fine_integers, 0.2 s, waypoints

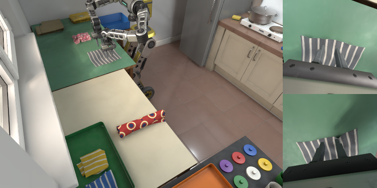R 393 37 53, 0 0 -100, -100 -3 0, 32. L 386 257 52, 0 0 -100, 100 3 0, 32. Base. Camera 765 1511 919, -33 -61 -72, -88 48 0
39273,3663,5259,-22498,21896,14,3151,38595,25696,5223,-21859,-22549,-25,3159,0,0,0

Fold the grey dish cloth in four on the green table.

39408,3704,5159,-22483,21915,-2,3151,38594,25695,5123,-21860,-22558,-38,3159,-3,-2,-1
